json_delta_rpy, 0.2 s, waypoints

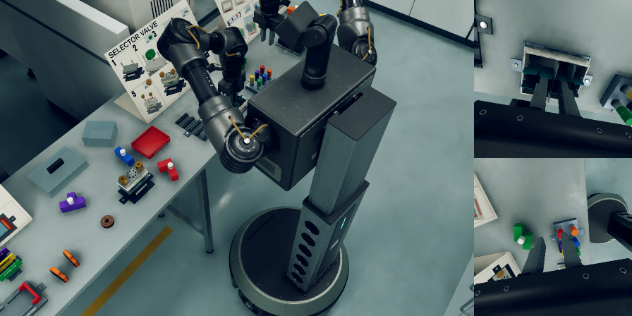R 471 -295 167, 0 1 -100, -99 -13 0, 27. L 418 -48 50, 0 0 -100, 13 -99 0, 18. Base. Camera -418 762 1251, 42 -42 -80, -71 -71 0

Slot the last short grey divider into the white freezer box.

{"right": {"position": {"x": -0.1, "y": 0.2, "z": 0.2}}, "left": {"position": {"x": 0.0, "y": 0.8, "z": 1.8}, "rotation": {"roll": 0.0, "pitch": -0.1, "yaw": 0.0}}}
